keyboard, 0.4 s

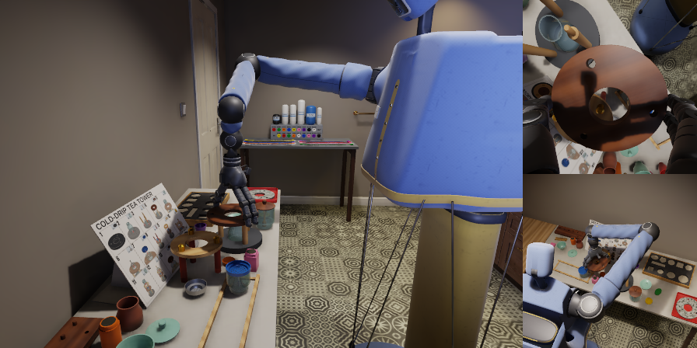R -102 443 1055, -1 100 0, 68 0 -73, 152, tips 0 -101 170, 15 99 172, -15 100 171. Base. Camera 661, 0 27 96, 100 1 0

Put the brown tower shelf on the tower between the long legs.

> r18 w91 e4
